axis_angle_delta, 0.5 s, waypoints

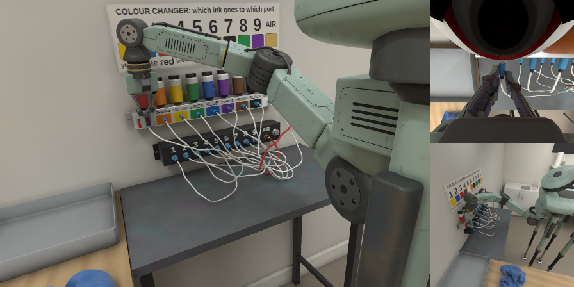R 761 267 242, 15 0 -99, 0 -100 0, 12. Base. Camera -10 360 416, 88 -35 -33, -40 -91 -8

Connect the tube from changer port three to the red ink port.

position: 0.8 -0.1 0.0; rotation: 0.03 -0.96 -0.27 0.1; gripper: 0.0
base: 0.0 0.0 0.0
